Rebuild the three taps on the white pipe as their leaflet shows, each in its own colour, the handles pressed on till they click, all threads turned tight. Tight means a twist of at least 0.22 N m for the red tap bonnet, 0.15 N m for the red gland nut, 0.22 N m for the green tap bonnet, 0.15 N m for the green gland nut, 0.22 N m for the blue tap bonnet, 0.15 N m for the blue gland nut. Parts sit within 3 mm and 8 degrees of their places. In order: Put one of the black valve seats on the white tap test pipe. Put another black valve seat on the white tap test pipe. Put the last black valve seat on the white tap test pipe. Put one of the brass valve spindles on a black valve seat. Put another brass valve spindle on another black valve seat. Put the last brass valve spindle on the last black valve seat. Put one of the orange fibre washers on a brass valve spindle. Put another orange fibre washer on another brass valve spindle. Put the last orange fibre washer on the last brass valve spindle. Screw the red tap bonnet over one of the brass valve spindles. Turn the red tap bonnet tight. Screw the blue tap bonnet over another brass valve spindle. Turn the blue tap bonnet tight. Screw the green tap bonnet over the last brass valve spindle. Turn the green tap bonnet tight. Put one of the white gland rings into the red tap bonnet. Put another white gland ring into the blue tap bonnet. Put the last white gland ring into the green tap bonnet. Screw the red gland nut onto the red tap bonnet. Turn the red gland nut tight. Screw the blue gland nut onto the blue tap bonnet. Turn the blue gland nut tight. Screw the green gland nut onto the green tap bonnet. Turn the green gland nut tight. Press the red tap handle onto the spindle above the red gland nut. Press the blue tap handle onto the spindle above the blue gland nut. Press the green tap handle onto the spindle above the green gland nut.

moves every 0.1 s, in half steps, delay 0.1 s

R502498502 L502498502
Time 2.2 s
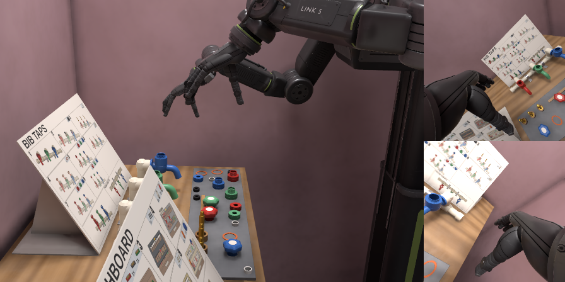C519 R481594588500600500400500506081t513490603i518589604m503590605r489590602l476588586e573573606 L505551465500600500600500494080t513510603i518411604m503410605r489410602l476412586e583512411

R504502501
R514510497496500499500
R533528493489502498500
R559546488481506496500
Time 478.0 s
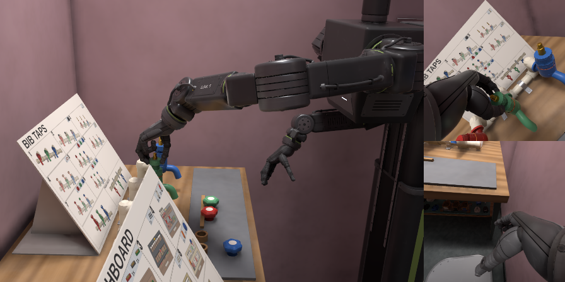C519 R560646582508584447412531536081t513490603i518589604m503590605r489590602l476588586e651587598 L469604513500600500599500484024t513479604i520442605m505444605r491464547l482465542e535540450

Lm500507498
hold
hold
L502502500500546500500e504488489
L504502501500592498500
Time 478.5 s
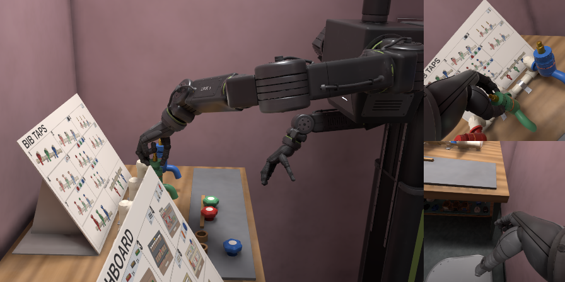C519 R560646582508584447412531536081t513490603i518589604m503590605r489590602l476588586e651587598 L469604513500600500599500484023t513479604i520443605m505444605r491464547l482465542e535540450

L502500500500622500500
L500500500500624502500
L498500500503626504500t502484495i498511497
L500500500502630502500e484558544
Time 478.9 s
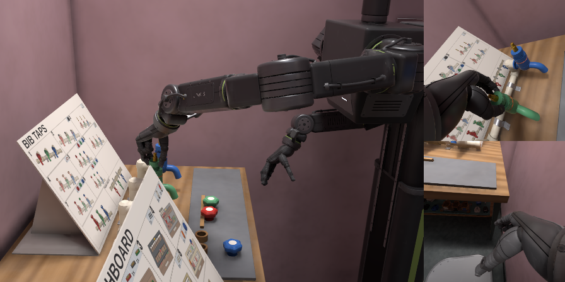C519 R560647582508584447412531536081t513490603i518589604m503590605r489590602l476588586e651587598 L469604513502600498576498434023t513478604i520442605m505443605r491464547l482465542e537540447

L500500500504636501500
L500500502504638499500
L502500502506626499500t498484495
L504500501506590499500
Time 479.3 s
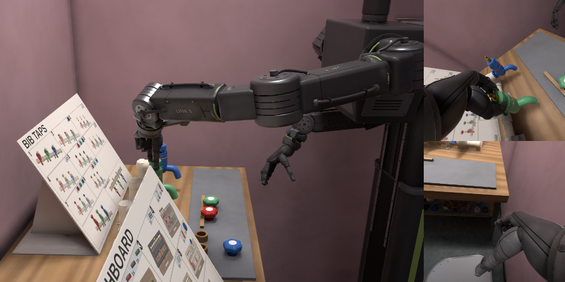C519 R560646582508584447412531536081t513490603i518589604m503590605r489590602l476588586e651587598 L468604513500600498522498402023t516478604i519441605m505444605r491464547l482465542e533549457

Lt498489497i499509498m500505499
Lt500497500i500502500m500502500
L504500499498496500500t501500500i500499500m500499500e500492492
L502500498496456501500t501501500i500498500m500499500e515492430
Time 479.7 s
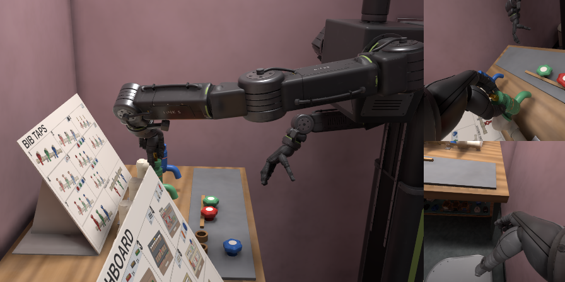C519 R560647582508584447412531536081t513490603i518589604m503590605r489590602l476588586e651587598 L468604513500600501474501403024t515479604i519441605m505443605r491464547l482465542e530550472

L504500497498416500500t501501500i500498500m500498500
L504500497500384500500t501502500i500497500m500498500e537476368
L506496499502368502500t501503500i500497500m500497500
L506496501504368501500
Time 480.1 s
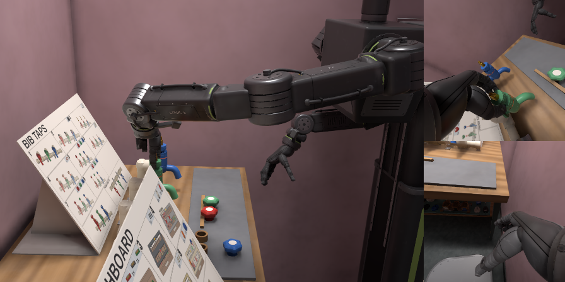C519 R560647582508584446412531536081t513490603i518589604m503590605r489590602l476588586e651587598 L468605513500600498501498400028t516481604i520438605m505441605r491464547l482465542e533548458

L509496504505376503500t499502500i500499500m500498500r500501502l500501502
L509496504507386503500t498501500i500501500m500498500r500502503
L507496505504386501500t497501500r500502506l501502505
L505496503504382501500m501499500l500500503
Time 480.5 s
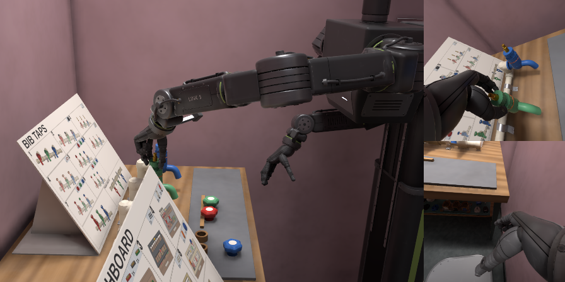C519 R560646582508584447412531536081t513490603i518589604m503590605r489590602l476588586e651587598 L469605512501600498573498431033t516483604i520436605m505438605r491465549l482466544e536536449

L500496502503372504500l500500502
L498496502501362504500t499500500i500501500m501501500r500500503l500500503
L498496502499356504500t499495500i500505500m500505500e468508586
L501496504498352502500i500505500e467488611
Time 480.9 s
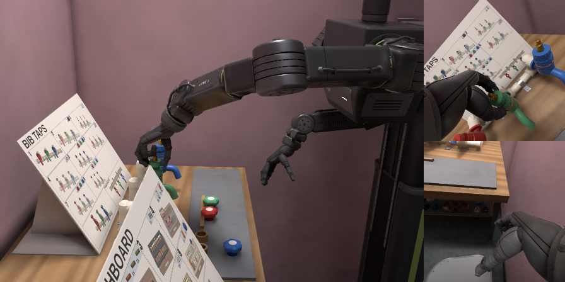C519 R560646582508584447412531536081t513490603i518589604m503590605r489590602l476588586e651587598 L469605513502600500600498493034t513484604i520437605m506437605r491466554l482467547e534533454

L504496501496380503500i500505500m500506500e472476607
L504494501496424503500t500501500i500506500m500506500
Li500506500m500501500
Lt502494499i500503499m500503499
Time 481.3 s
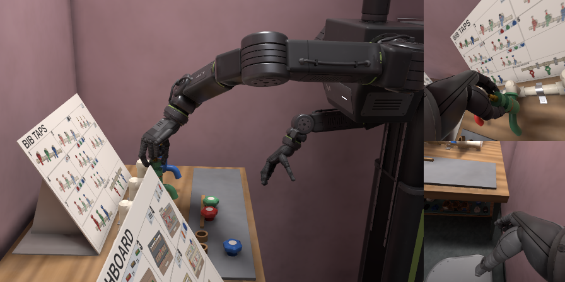C519 R560646582508584447412531536081t513490603i518589604m503590605r489590602l476588586e651587598 L469605513500600501584499555027t511481605i520442606m506442606r491466555l482467550e529531469

Lt502485497i499504498m499505497r500500498l501500499
Lt503481496i499506498m499508497l501500498
L502498502500498500500t502486497i499506498m500506497r500500497
Li499507498m500507497l501500498
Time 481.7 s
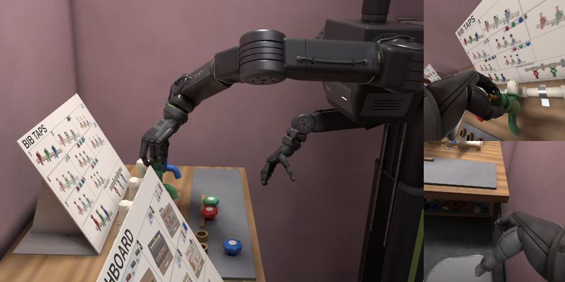C519 R560646582508584447412531536081t513490603i518589604m503590605r489590602l476588586e651587598 L469605513500600500579500562024t511480604i520443605m505443605r491466554l482467549e529531470

L502498500500528500500t502487497r500500498l501500498
L502498500500574500500r500500498e513484444
L502498500500616500500t502486496i499507498r500500498l500500498
L502496500500638500500t502485496m500507498r500500498l500500498e530480406
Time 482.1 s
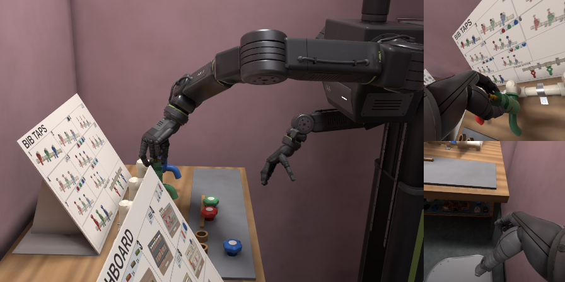C519 R560646582508584447412531536081t513490603i518589604m503590605r489590602l476588586e651587598 L469605513500600500586500551024t512480604i520443605m505444605r491466552l483467546e529530467

L504498499500640500500t502483496i499508498m500508498r500500498
L504498499502632500500t502482495i499510497m500509497r500499498l500499498e525484440
L504498499502622500500t501482495r500499498
L502496500502612502500
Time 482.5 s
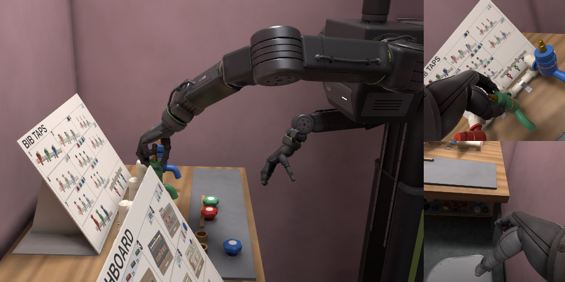C519 R560646582508584447412531536081t513490603i518589604m503590605r489590602l476588586e651587598 L469605513501600499597499478024t512479604i520442605m505443605r492466549l482467544e534528455

L502496500502604502500t501484495r500499499l500499499
L502496500502602502500
L502496498502612502500
L502496498504626499500
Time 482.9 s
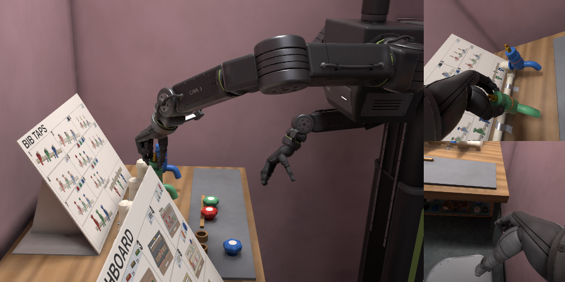C519 R560646582508584447412531536081t513490603i518589604m503590605r489590602l476588586e651587598 L469605513501600498567498426024t512479604i520442605m505443605r492465548l482465543e535533450

L502498498504636499500
L502498500505638497500
L506498501506608499500t498484496i498512497m500510496r500499499
L506496501505566497500t498486496i498512497
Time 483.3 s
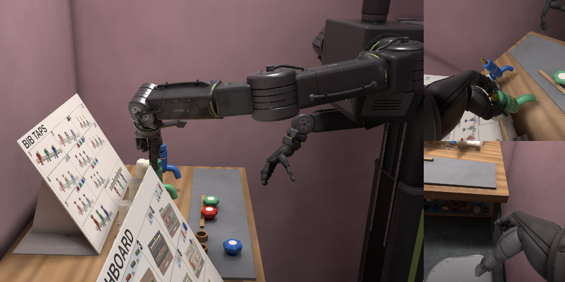C519 R560646582508584447412531536081t513490603i518589604m503590605r489590602l476588586e651587598 L468605513499600498502498400023t514478604i520441605m505443605r492465548l482465543e532547460

Lt499494499i499505499m500504499
L505496497500508500500t502500500i501499500m500499500r500501501
L504498497498472500500t502500500i501498500m500499500
L504498497498428500500t501501500i500498500m500498500e520484398
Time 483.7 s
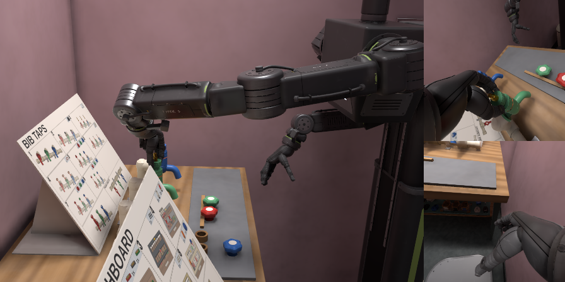C519 R560647582508584447412531536081t513490603i518589604m503590605r489590602l476588586e651587598 L469605513500600501474501404025t513480604i520441605m505442606r492464547l482465543e530549472

L504498497498390500500t501501500i500497500m500498500
L505498497500368500500t501503500i500496500m500497500
L508498500504368501500e526418417
L509496504507378503500e513394463
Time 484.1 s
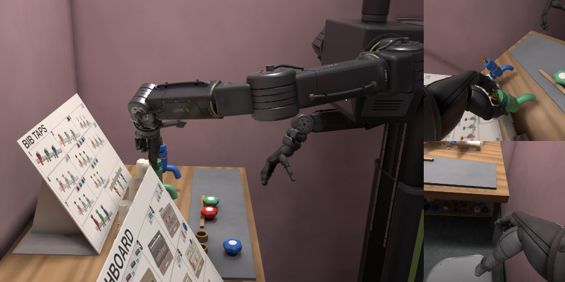C519 R560646582508584447412531536081t513490603i518589604m503590605r489590602l476588586e651587598 L468605512500600497522497403030t514481604i521437606m505439606r492465548l482465543e534545455

L509496504507392503500t499501500i500501500m500499500r500500502l500500502e500388502
L509498502506400501500t499501500i499502500l500501503e497422515
L508498500504398499500r500501505l500502505e496468513
L504498501502390502500t499501500m500500499l500501503e493502516
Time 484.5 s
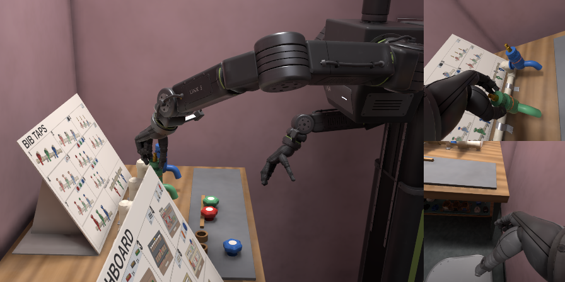C519 R560646582508584447412531536081t513490603i518589604m503590605r489590602l476588586e651587598 L469605513500600498577499436033t514483604i521437606m506437606r492465549l482465544e535529451

L500496502501378504500r500500503l500500503
L496496503501366504500t499499500m500502500r500500503l501500503
L498496502501356504500t500495500m500505500e470516584
L500496502498352502500
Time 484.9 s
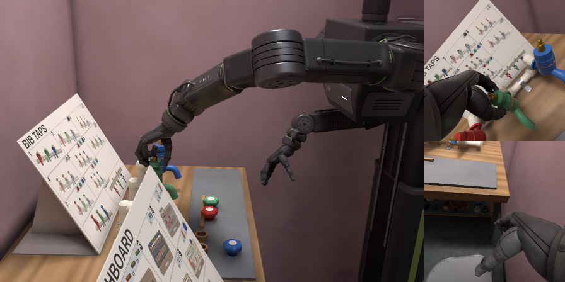C519 R560646582508584447412531536081t513490603i518589604m503590605r489590602l476588586e651587598 L469605513502600500600498495033t513484604i520437606m506438605r492466554l482467548e533530455

L502496502496384503500t500496500m500505500e476504595
L505496503496428501500t501500500m500505500
L504498501498468500500m500505500
Lt502493499i500503500m500502499
